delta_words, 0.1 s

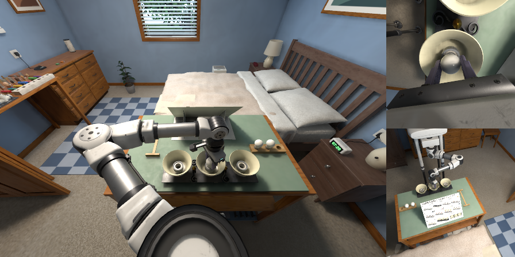R 82 534 314, 0 100 -1, -42 0 91, 44. Base. Head 0 45. Camera 659, 0 71 71, 100 0 0

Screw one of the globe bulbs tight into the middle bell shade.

R away 1 tipaway 0 close 6 B500500500
